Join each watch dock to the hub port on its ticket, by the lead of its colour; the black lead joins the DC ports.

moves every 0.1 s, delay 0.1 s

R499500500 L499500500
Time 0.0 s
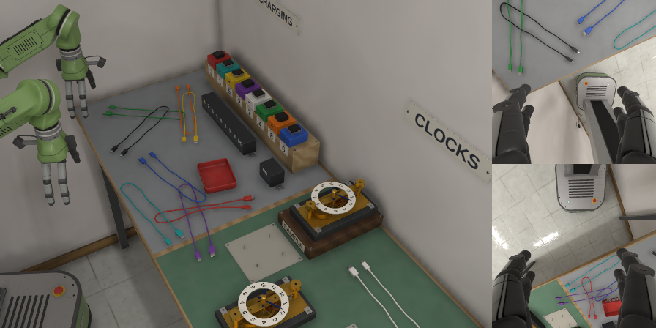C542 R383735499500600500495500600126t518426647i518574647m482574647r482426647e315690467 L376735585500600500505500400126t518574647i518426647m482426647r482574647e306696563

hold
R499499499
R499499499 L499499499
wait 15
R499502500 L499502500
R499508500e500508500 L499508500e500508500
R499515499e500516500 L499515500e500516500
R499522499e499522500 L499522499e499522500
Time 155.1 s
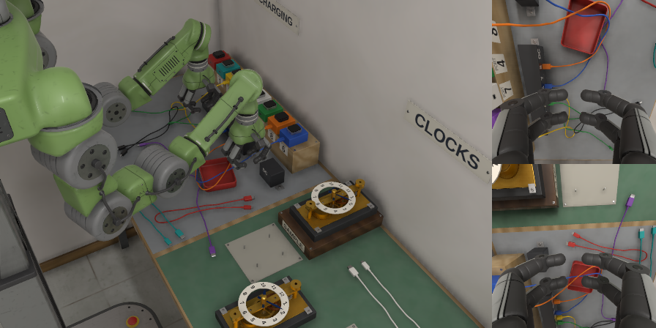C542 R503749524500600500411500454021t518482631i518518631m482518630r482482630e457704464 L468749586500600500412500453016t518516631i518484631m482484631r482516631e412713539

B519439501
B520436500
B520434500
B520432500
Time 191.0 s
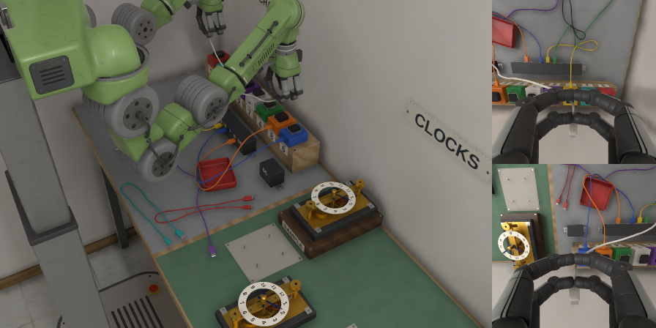C542 R521717557500600500451500587000t518496630i518505631m482507629r482493629e470683505 L470717646500600500452500587000t519504631i518495631m482493630r482507630e420679591

R456519516 L480512501
R448524520 L476516501
R444526521e476523502 L474518501e493508498
R443528522 L474519501
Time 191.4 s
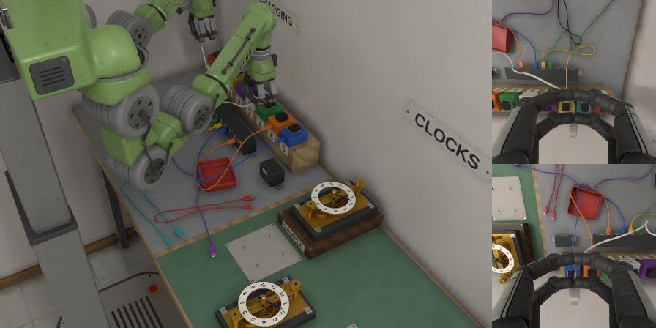C542 R502726565501600500451501587000t518496630i518505631m482507629r482493629e459691505 L461723646500600500452501588000t519504631i518495631m482493630r482507630e414684589

R444529522500500501500e478518503 L476520500501500500500
R448533523500500502500 L477521500
R453538524500500503500 L477522500
R462545525499500505500 L479523499
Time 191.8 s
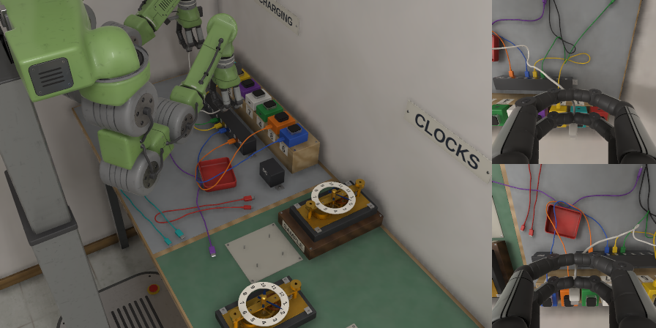C542 R478740575499600499451501587000t518496630i518505631m482507629r482493629e451700508 L451732647500600500452500587000t519504631i518495631m482493630r482507630e408691586

R471552525498500506500 L480524499
R482557525498500506500 L481525498
R490559522498500506500 L482525497
R498556516499500505500e506506518 L484523497
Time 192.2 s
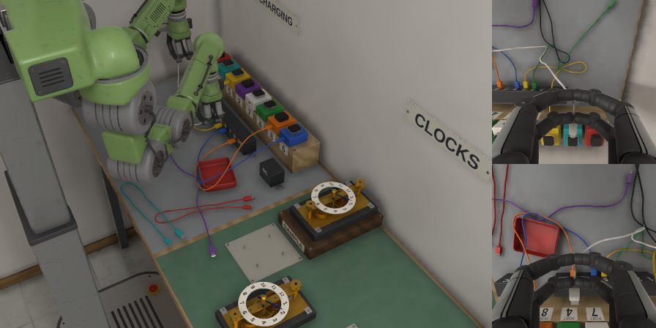C542 R467763587492599494451501587000t518496630i518505631m482507629r482493629e450710518 L442743647500600500452500587000t519504631i518495631m482493630r482507630e403699582

R503550511 L487519497
R505537506502500501500 L490514497
R506524502 L493509497
R505512500 L496504498
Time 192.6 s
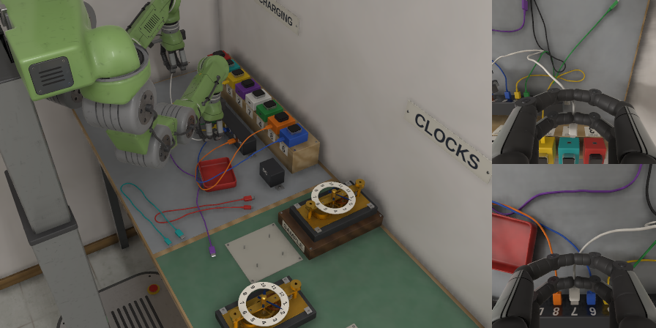C542 R467782591488599493451500587000t518496630i518505631m482507629r482493629e452711522 L437751647500600500452500587000t519504631i518495631m482493630r482507630e401703580

hold
L500499499
R500499499
hold
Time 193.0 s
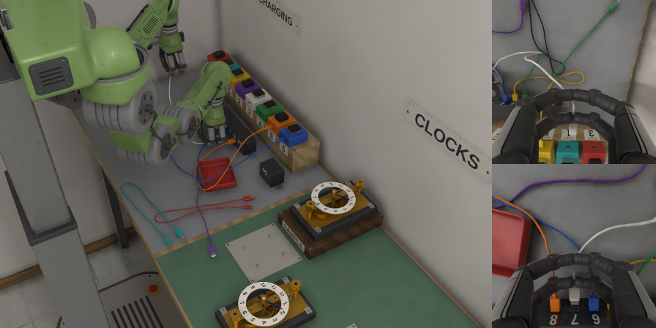C542 R468784592488599494451499587000t518496630i518505631m482507629r482493629e453712522 L437751647500600500452500587000t519504631i518495631m482493630r482507630e401703580

hold
hold
hold
R500499498 L500498498
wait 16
R504499501
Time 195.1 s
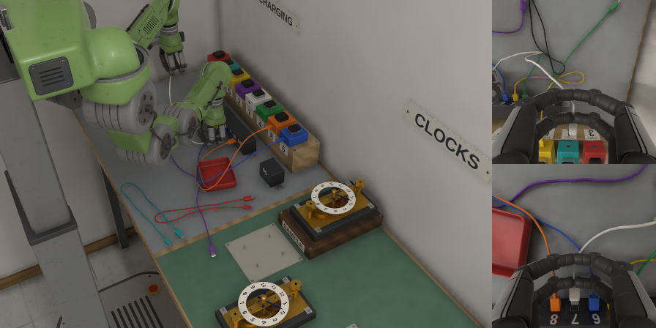C542 R468784591488599494451499587000t518496630i518505631m482507629r482493629e453712522 L437751647500600500452500587000t519504631i518495631m482493630r482507630e401703580

R507500503499501500500
R507501503
R504502501
R503502500
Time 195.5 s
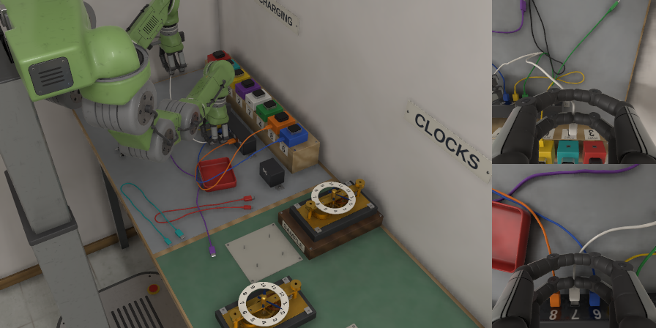C542 R471785593488599493452500588000t518496630i518505631m482507629r482493629e455710525 L437751647500600500452500587000t519504631i518495631m482493630r482507630e401703580

R502501500
R502501500
R502502500
R503500500
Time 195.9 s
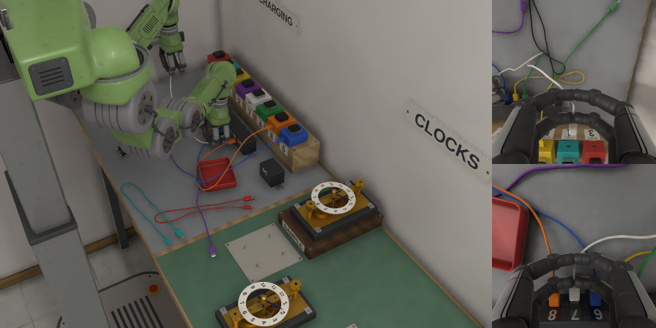C542 R472786593488599493452500588000t518496630i518505631m482507629r482493629e455709526 L437751647500600500452500587000t519504631i518495631m482493630r482507630e401703580

R504499501
R505499502
R507498502
R509497503
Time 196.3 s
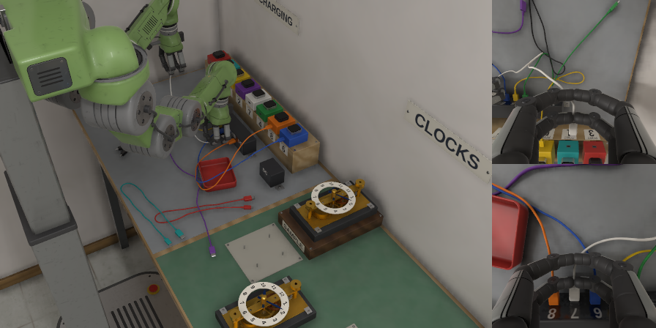C542 R473786594488599493452500588000t518496630i518505631m482507629r482493630e456708527 L437751646500600500452500587000t519504631i518495631m482493630r482507630e401703580

R509497504
R509497504t500523478
R508497503r500532469
Rm500468469
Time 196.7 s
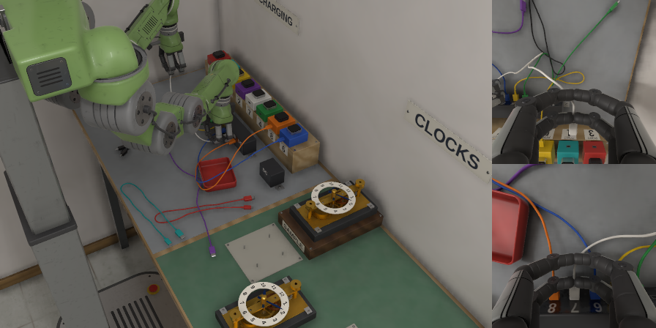C542 R474785594487599492452501588000t518496630i518505631m482507630r482493630e457707528 L437751647500600500452500587000t519504631i518495631m482493630r482507630e401703580

hold
hold
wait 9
R508497503
R509497504
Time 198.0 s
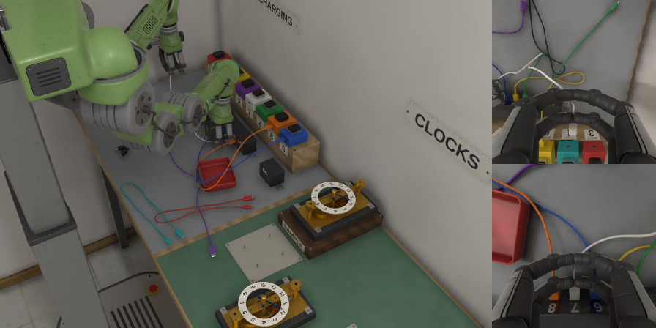C542 R474785594487599492452501588000t518496630i518505631m482507630r482493630e457707528 L437751647500600500452500587000t519504631i518495631m482493630r482507630e401703580

R510497504
R511496505
hold
hold
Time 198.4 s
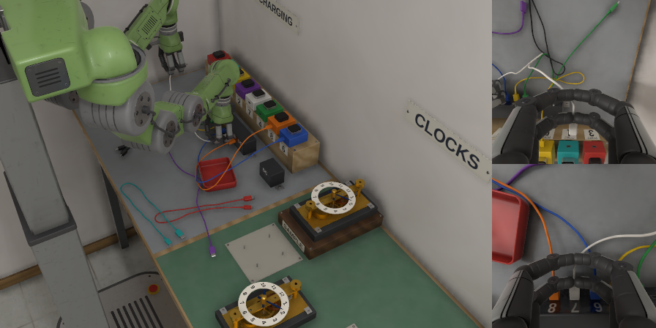C542 R474785595487599492452501588000t518496630i518505631m482507630r482493630e457706529 L436751646500600500452500587000t519504631i518495631m482493630r482507630e401703580

hold
hold
hold
hold
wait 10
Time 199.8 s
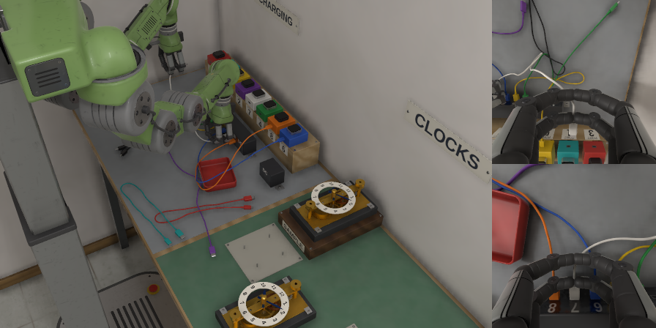C542 R474785595487599492452501588000t518496630i518505631m482507630r482493630e457706529 L436751646500600500452500587000t519504631i518495631m482493630r482507630e401703580

hold
hold
hold
hold
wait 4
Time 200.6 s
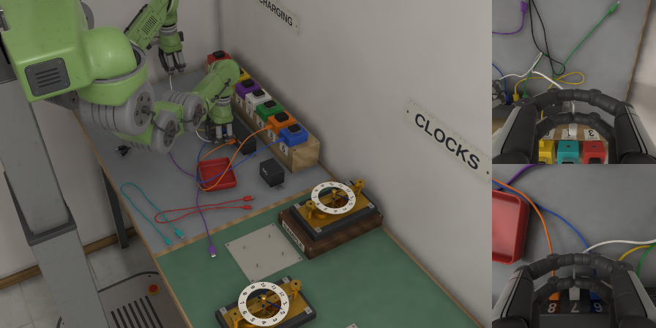C542 R474785595487599492452501588000t518496630i518505631m482507630r482493630e457706529 L436751646500600500452500587000t519504631i518495631m482493630r482507630e401703580

hold
hold
hold
hold
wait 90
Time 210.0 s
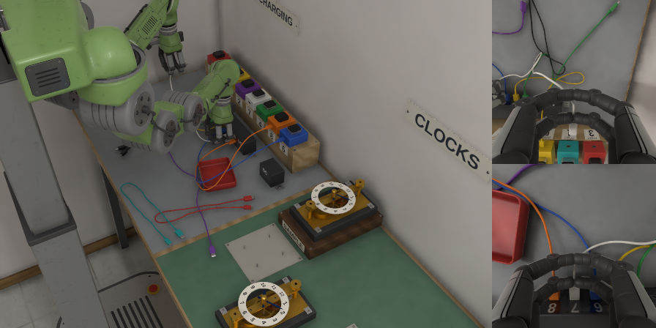C542 R474785595487599492452501588000t518496630i518505631m482507630r482493630e457706529 L436751646500600500452500587000t519504631i518495631m482493630r482507630e401703580

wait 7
R505498502t500522479i500466466m500469470r500531470e504494504 Le501508502
R500499499500500500500t500513487i500477479m500478482r500522482e499498499
R499499498t500498497i500497494m500496496r500504496
R499498498t500489501i500510500m500508501r500492501 L501500498
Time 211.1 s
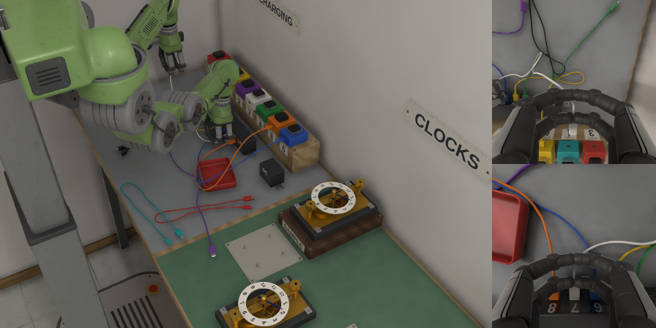C542 R474786594487599492452501588000t518495630i518505631m482507630r482493630e457706528 L437751647500600500452500588000t519504631i518495631m482493630r482507630e401705580

R496491497t500489502i500511501m500510501r500490501 L505498490
R493480495t500492502m500511502r500489502 L511498480
R493468492m500505501r500495501 L520497468
R497460488m500501500r500499500 L528498459
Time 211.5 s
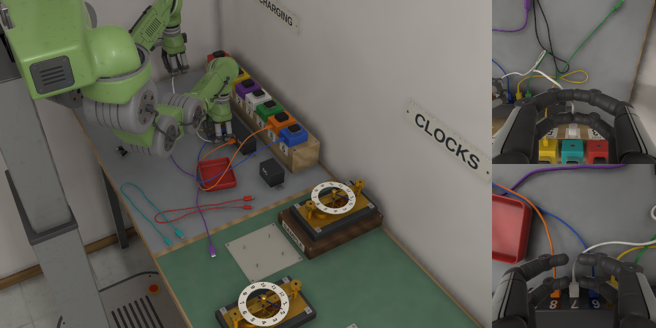C542 R472780594487599492452501588014t518485631i518514631m482517631r482483631e455707525 L441751642500600500452500587000t519504631i518495631m482493630r482507630e401706576

R510461476501500498500i500501500 L537498454
R523467463501500497500 L543498453
R530474454502500497500 L545498451499499501500
R534480452502500496500m500499500 L545500452
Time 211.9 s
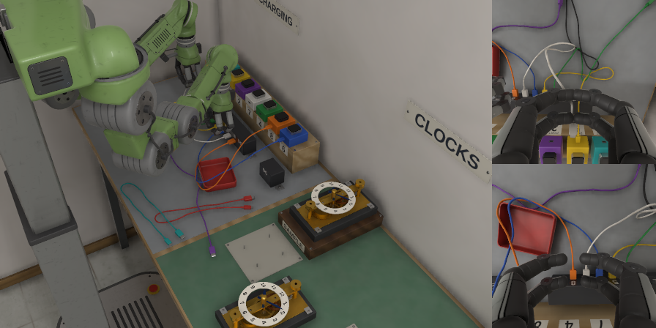C542 R478765582490599495452500588016t518484631i518516631m482517631r482483631e455708512 L457751622499600501451499587000t519504631i518495631m482493630r482507630e404708570

R535484451501500496500 L546506460497500503500
R534485452501500496500 L547513472495500506500
R531486457501499496500 L544521490494500507500
R527488464501499496500 L538526503495499505500
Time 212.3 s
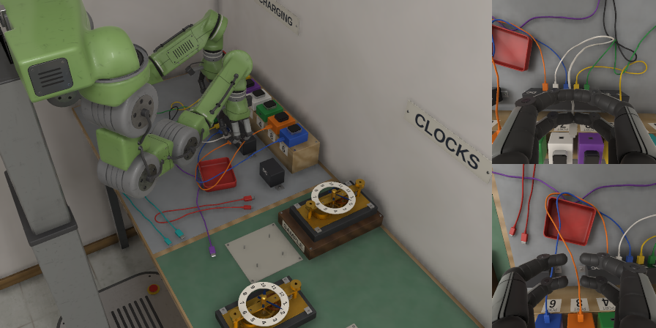C542 R492757562496600499452499588016t518484631i518516631m482516631r482483631e454709497 L477755607492600496451499587000t519504631i518495631m482493630r482507630e419707573

R520492473 L526524508497499502500e528500515
R512494481500500498500 L513518506499500500500
R505496489 L504509503
L500502501500500499500
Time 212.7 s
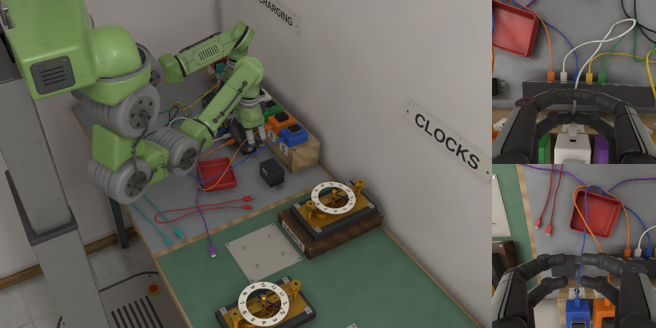C542 R500754552500600501451499587016t518484631i518516631m482516631r482483631e454709492 L487764609487599492451500587000t519504631i518495631m482493630r482507630e427708577

L499499501
hold
hold
hold
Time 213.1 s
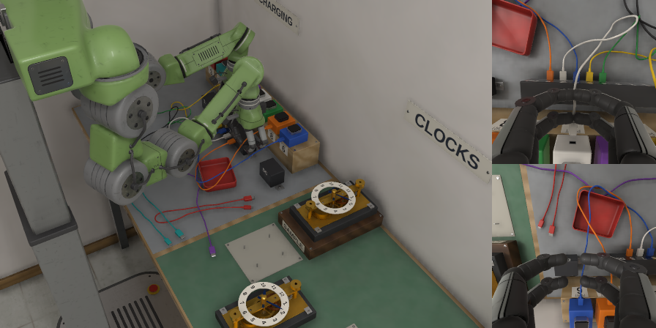C542 R500754551500600500451500587016t518484631i518516631m482516631r482483631e454709492 L487764609487599492450501587000t519504631i518495631m482493630r482507630e427708577

hold
hold
hold
hold
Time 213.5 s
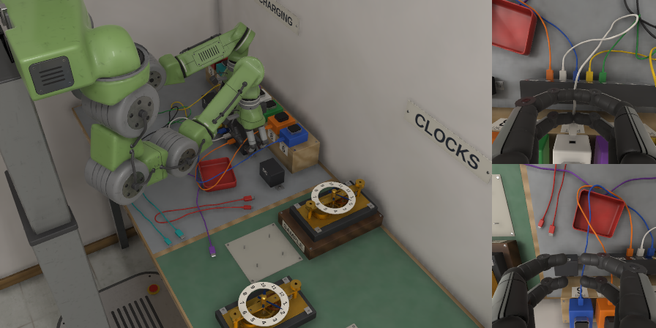C542 R500754551500600500451500587016t518484631i518516631m482516631r482483631e454709492 L487764609487599492450501587000t519504631i518495631m482493630r482507630e427708577

R499499500 L499499500
hold
hold
hold
hold
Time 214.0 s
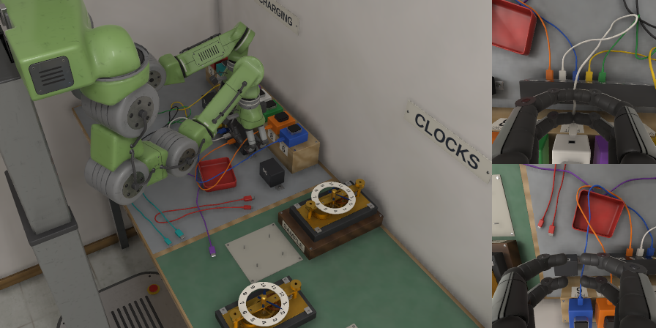C542 R500754552500600500451500587016t518484631i518516631m482516631r482483631e454708492 L486764610487599492450501587000t519504631i518495631m482493630r482507630e427708577

hold
R499500499
L499500499
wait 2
L502497500499500501500
L504495501
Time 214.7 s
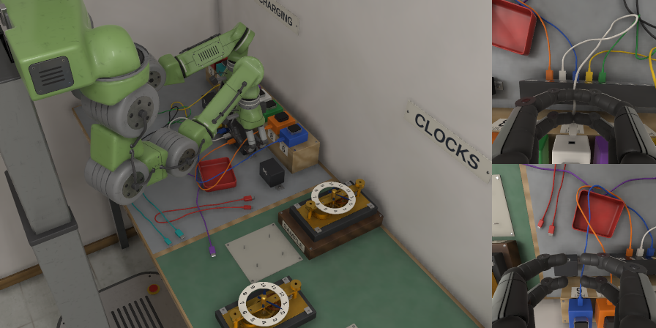C542 R500754552500600500451500587016t518484631i518516631m482516631r482483631e454709492 L486765610487599492450501587000t519504631i518495631m482493630r482507630e428707577

L504497501499500501500
L503501501
L502502501
L502502501
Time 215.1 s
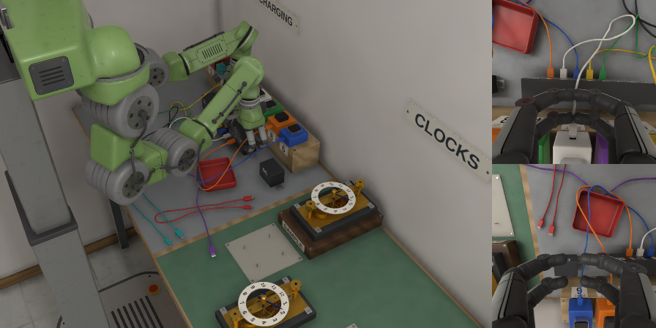C542 R500754552500600500451500587016t518484631i518516631m482516631r482483631e454709492 L488764610486598490450501587000t519504631i518495631m482493630r482507630e430706579

L501502500
L501502500
L502500501
L503499501
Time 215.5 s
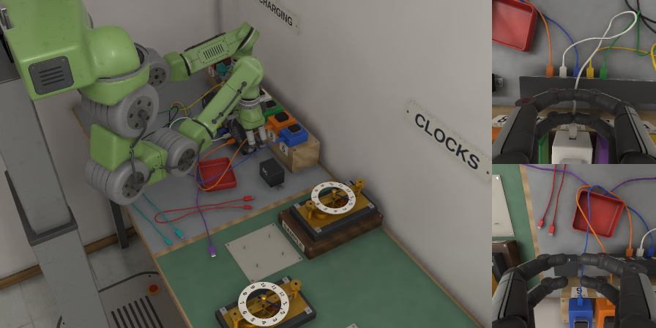C542 R500754552500600500451500587016t518484631i518516631m482516631r482483631e454709492 L489765611486599490450501587000t519504631i518495631m482493630r482507630e431706579

L504498502
L506497503
L507497504
L508496505
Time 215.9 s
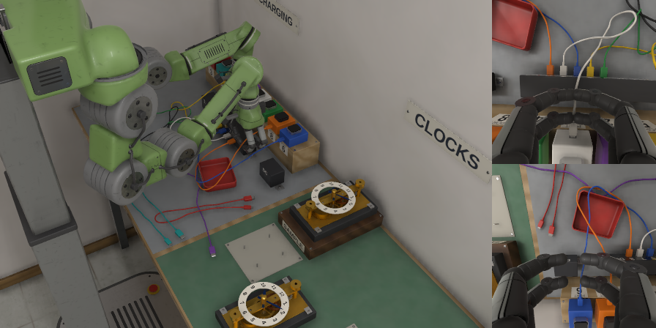C542 R500754551500600500451500587016t518484631i518516631m482516631r482483631e454709492 L490765611486598490450502587000t519504631i518495631m482493630r482507630e432706580

L509496505
L508497504
hold
hold
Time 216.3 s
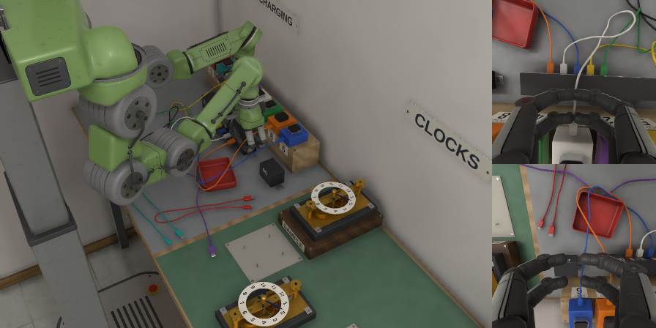C542 R500754551500600500451500587016t518484631i518516631m482516631r482483631e454709492 L491765611485598490450502587000t519504631i518495631m482493630r482507630e433705581

hold
L503498502t499477479i500534465r500468470
L499499499500500500500t499484485i500526476m500524479r500475479
L498499499t500499495i500507492m500507493r500493493
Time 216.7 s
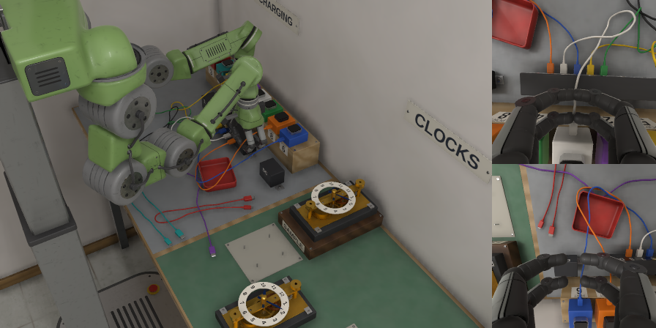C542 R500754551500600500451500587016t518484631i518516631m482516631r482483631e454709492 L491765611486599490450501587000t518504631i518495631m482493630r482507630e432705580

L498498498t501510500i500491499m500493500r500507500
L496489496t501511501i500488500m500490501r500509501
L492478495500499500500m500489502r500510502
L485466496500496500500m500494501r500506501
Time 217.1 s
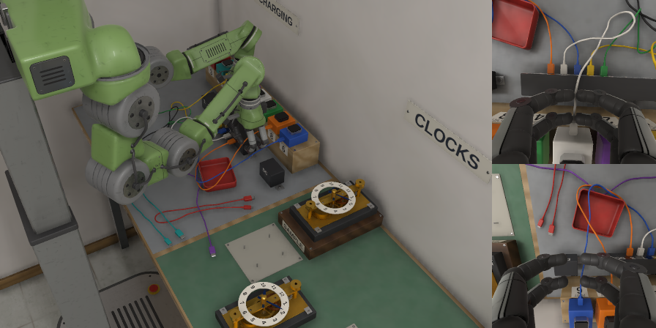C542 R501754552500600500451500587016t518484631i518516631m482516631r482483631e454709492 L490762611486598490450502587009t519514630i518488630m482487630r482513630e431704579

L477461499500490500500m500499500r500502500
L461475505500478500500m500501500
L446495511500466501500r500499500
L440507514500460501500
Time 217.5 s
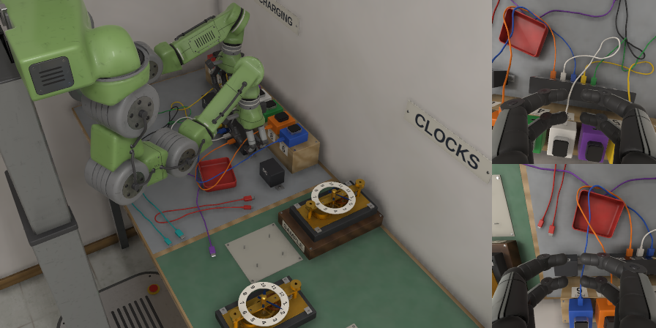C542 R500754552500600500451500587016t518484631i518516631m482516631r482483631e454709492 L477750612490599487431502572016t519516631i518484631m482484630r482517630e418703577

L441511516500458501500
L444514523500457501500
L447515529500456501500
L448514532500457501500
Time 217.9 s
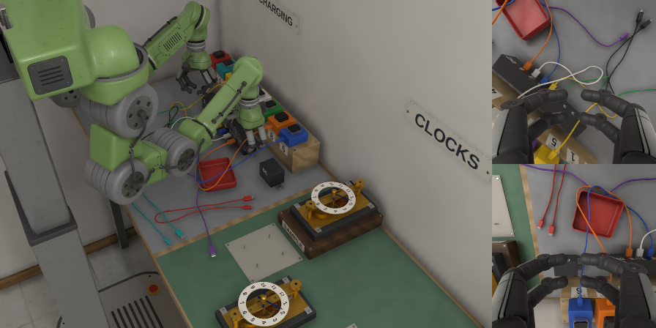C542 R500754552500600500451500587016t518484631i518516631m482516631r482483631e454709492 L453755621499599484402502518016t519516631i518484631m482484630r482516630e403712574

L447513532500459502500
L445512529500460502500
L443512526500461501500
L440512522501462501500
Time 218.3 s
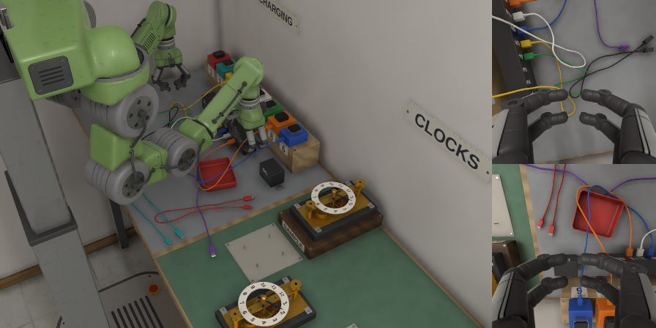C542 R500754552500600500451500587016t518484631i518516631m482516631r482483631e454709492 L431761635508599485409501458016t519516631i518484631m482484630r482516630e395720575

L439512518501462501500
L438512509500462501500
L439514502500464502500
L448522501500469502500
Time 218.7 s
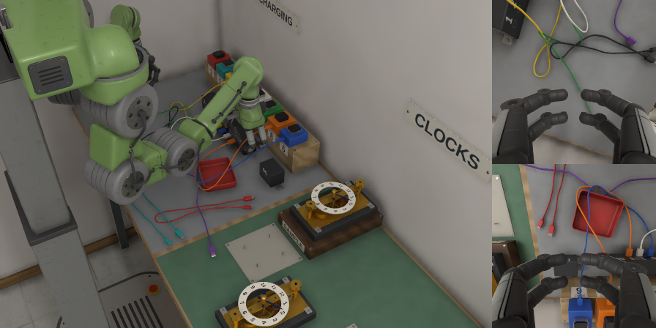C542 R500754552500600500451500587016t518484631i518516631m482516631r482483631e454709492 L405766642515599491446500416016t519516631i518484631m482484630r482516630e388727573

L462530504501476501500
L478529504501486501500
L491522501500494501500
L498512499
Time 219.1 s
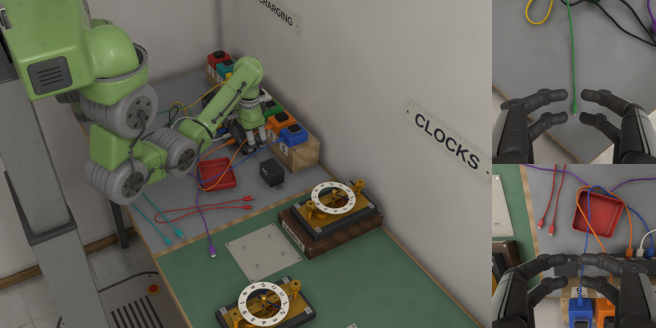C542 R500754552500600500451500587016t518484631i518516631m482516631r482483631e454709492 L391778643516599496473500404016t519516631i518484631m482484630r482516630e386733571

L500504499
Le501482495
Le500481495
Le500481495
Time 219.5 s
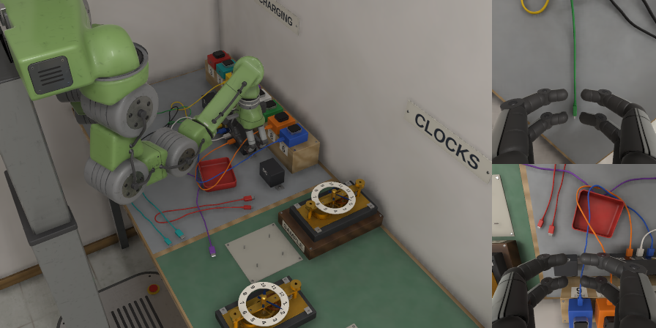C542 R500754552500600500451500587016t518484631i518516631m482516631r482483631e454709492 L391780643515599496473500404016t519516631i518484631m482484630r482516630e386734571

Le500481495
Le500481495
Le500481495
L500499498
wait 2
